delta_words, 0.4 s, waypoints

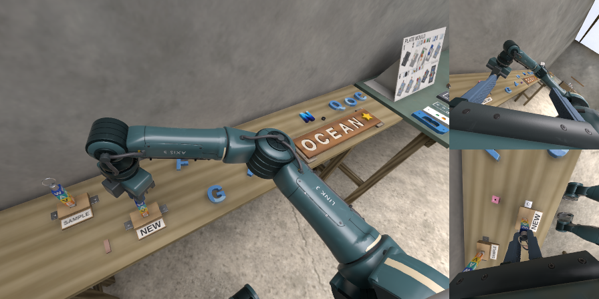R -175 499 247, -1 100 0, 85 1 -53, 14. L -220 294 -2, 50 7 86, 81 -38 -44, 110. Base. Camera 632, 7 77 63, 100 -9 0

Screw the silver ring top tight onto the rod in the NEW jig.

R right 0 cw 35 close 5 L right 0 B500500500
